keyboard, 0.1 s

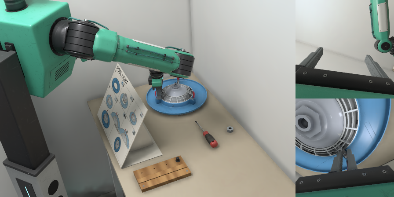R -61 1156 1644, 1 100 -1, -9 -1 -100, 13. L -298 796 1609, 95 -27 14, 27 96 2, 110. Base. Camera 1202, -6 58 81, 99 10 0

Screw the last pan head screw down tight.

R> w1 q10
